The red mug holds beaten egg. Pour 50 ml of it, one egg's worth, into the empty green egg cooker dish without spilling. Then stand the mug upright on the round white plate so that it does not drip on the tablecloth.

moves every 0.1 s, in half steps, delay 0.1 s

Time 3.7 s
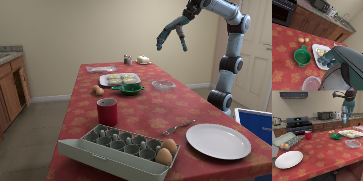C521 R542535499500600500408500539114t518487647i525624648m505625649r485625645l467623622e652508558

hold
R496502496
R487504491
R468510479496496500500
R446518468490490499500
R420526452482482500500
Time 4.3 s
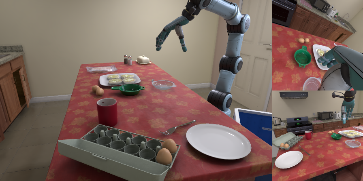C521 R540535497500600499407500538114t518487647i525624648m505625649r485625645l467623622e650507556

R399534441476476499500
R384538432470470499500
R375542427466466500500
R371542427462466502500
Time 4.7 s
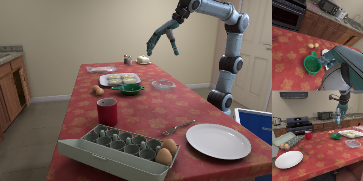C521 R525540487503599487403506525114t518487647i525624648m505625649r485625645l467623622e642506547

R369542426462466502500
R369542426462466502500
R369544426462466502500
R369544426460466502500
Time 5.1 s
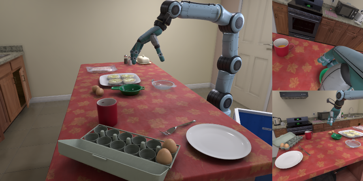C521 R505547474508595470401509504114t518487647i525624648m505625649r485625645l467623622e627506539

R367544426460466502500
R367546424460466500500
R369548422462466500500
R371552419462464500500
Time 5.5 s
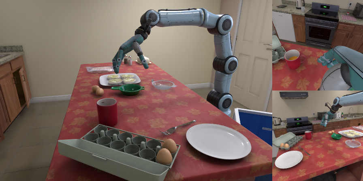C521 R486553462516587454402509484114t518487647i525624648m505625649r485625645l467623622e606510533

R374558417460464500500
R384564416462466500500
R398570416464470500500
R421570424472478501500
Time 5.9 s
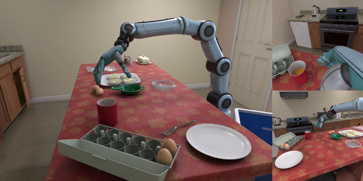C521 R467562449526577442407505464114t518487647i525624648m505625649r485625645l467623622e581520527

R448568433480486500500
R474558448
R492544463
R500528478
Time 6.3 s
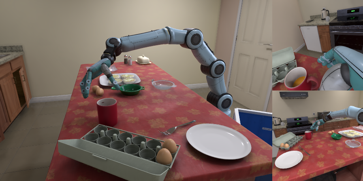C521 R459572438531571437410501456114t518487647i525624648m505625649r485625645l467623622e571526523

hold
hold
hold
R502502498
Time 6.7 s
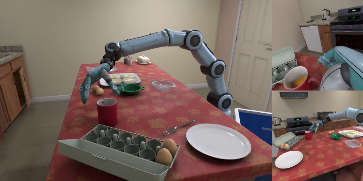C521 R459574436531571436410500456114t518487647i525624648m505625649r485625645l467623622e570527522

R503504494t500501500i500499500m500499500r500499500l500499500
R509510487m500498500r500498500l500499501
R515520474t500503501i500498501m500497500r500497500l500498501
R522530459t500505501i500497501m500499500r500499500l500500501
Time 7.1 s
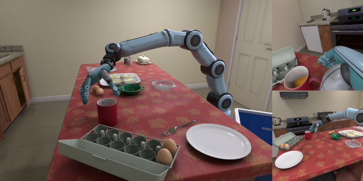C521 R460576435531571436410500456114t518489647i525623649m505623649r485623645l467622623e571527522

R525536451i500495501m500496500r500496500l500498501
R526536447t500505501i500497501m500499500r500494500l500496502
R525532451t500513502i500494501m500496500r500494500l500496502
R523528455t500502500i500499500m500498500r500499500
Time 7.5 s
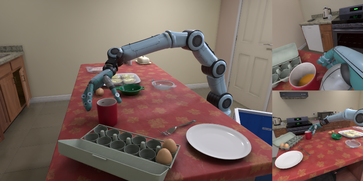C521 R464581427531571437410500456105t518497649i525618650m505620649r485617645l467615626e572527519

R518522464t500501499i500498499m500495500r500498500l500499501
R515516470t500498499i500499499m500495500r500495500l500498501
R512512477t500501499m500495500r500495500l500497501
R508508485t500503500i500496500m500495500r500495500l500498501
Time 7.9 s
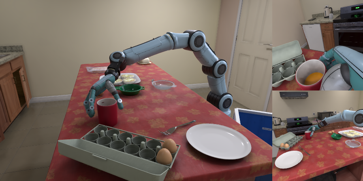C521 R467584422531571437410500456098t518499648i525614649m505614649r485613645l467613627e573527517

Rt500503500i500496500m500496500
Ri500496500m500497500
Rt500506500i500499500
Rt499500500m500499500r500499500l500499500
Rt500502500i500497500m500496500r500495500l500496501
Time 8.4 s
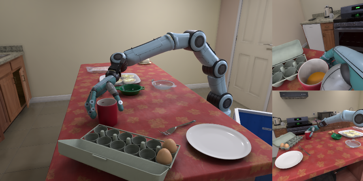C521 R467585421531571436410500456089t518504648i525610649m505610649r485610645l467612628e573527516

Rt500504500i500493500m500492500r500492500l500494502
Rt500509500i500490500m500490500r500490500l500491502
Rt500510500i500490500m500489500r500489500l500492501
Rt500510500i500490500m500494500r500495500
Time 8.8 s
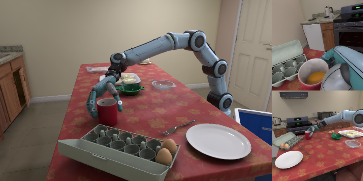C521 R467585421531571436410500456075t518509648i525602649m505602649r485601645l467603630e573527516

Rt500504500i500499500m500499500l500498500
Rt501516499i500495500m500497499
Rt501527497i500490499m500494499
Rt502529497i500487499m500492499
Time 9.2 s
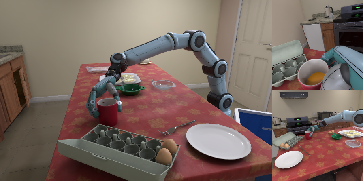C521 R467585421531571437410500456072t518511648i525600650m505601649r485597645l467600630e573527516

Rt502530495i499483498m500488498r500498500l500499500
Ri499482498m500487498r500495500l500496500
hold
hold
